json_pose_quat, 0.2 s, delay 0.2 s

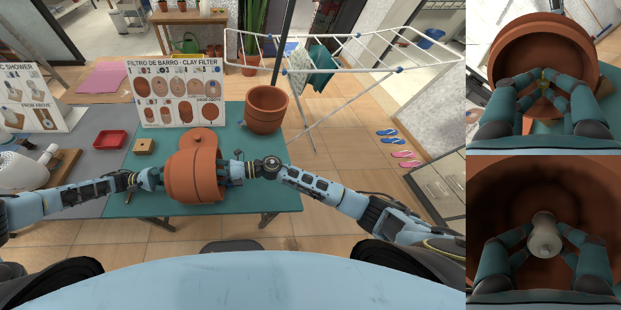R 372 75 103, 2 99 -14, 0 -14 -99, 31, tips 19 -21 129, 19 26 131, -19 27 130, -19 -22 130. L 374 181 87, -1 -99 12, -69 -8 -72, 0, tips 18 6 130, 19 -7 130, -19 -7 131, -19 7 131. Base. Camera 124 -3 589, 55 -3 -83, -5 -100 0
{"right": {"position": [0.372, 0.075, 0.103], "rotation": [0.657, -0.754, 0.005, -0.007], "gripper": 0.031, "thumb": [0.019, -0.021, 0.129], "index": [0.019, 0.026, 0.131], "middle": [-0.019, 0.027, 0.130], "ring": [-0.019, -0.022, 0.130]}, "left": {"position": [0.374, 0.181, 0.087], "rotation": [0.282, 0.244, -0.618, 0.692], "gripper": 0.000, "thumb": [0.018, 0.006, 0.130], "index": [0.019, -0.007, 0.130], "middle": [-0.019, -0.007, 0.131], "ring": [-0.019, 0.007, 0.131]}, "base": [0.000, 0.000, 0.000]}

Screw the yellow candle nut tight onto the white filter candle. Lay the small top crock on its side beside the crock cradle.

{"right": {"position": [0.371, 0.077, 0.103], "rotation": [0.661, -0.750, 0.006, -0.006], "gripper": 0.016, "thumb": [0.018, 0.001, 0.119], "index": [0.019, -0.015, 0.110], "middle": [-0.019, -0.013, 0.111], "ring": [-0.019, 0.016, 0.109]}, "left": {"position": [0.374, 0.178, 0.088], "rotation": [0.284, 0.242, -0.617, 0.693], "gripper": 0.012, "thumb": [0.018, 0.015, 0.131], "index": [0.019, -0.016, 0.131], "middle": [-0.019, -0.017, 0.131], "ring": [-0.019, 0.016, 0.131]}}
